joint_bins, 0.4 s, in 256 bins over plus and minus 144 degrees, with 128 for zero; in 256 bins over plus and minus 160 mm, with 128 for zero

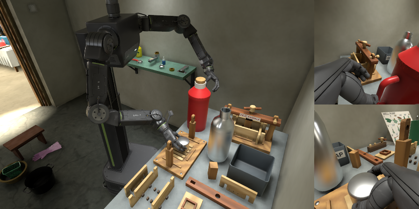R joints -2 33 -40 96 -39 -61 155, 465 -254 61, 71 22 -67, 30 -95 1, 56, tips 14 5 105, 20 73 105, 6 74 105, -8 36 47, -19 36 42. L joints 89 32 -141 73 42 29 107, 564 112 199, -26 -70 -67, -94 35 0, 39, tips 12 -14 105, 18 -65 105, 4 -65 105, -10 -65 102, -23 -67 92. Torso joints 868. Base. Camera 553 -933 769, -25 79 -56, 96 27 -5

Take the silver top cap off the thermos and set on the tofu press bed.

128 128 128 128 128 128 128 184 125 87 142 130 152 133 128 150 134 128 128 128 128 128 128 128 128 128 128 128 128 128 122 128 128 128 128 128 128 128 128 128 128 128 128 128 128 128 128 128 128 128
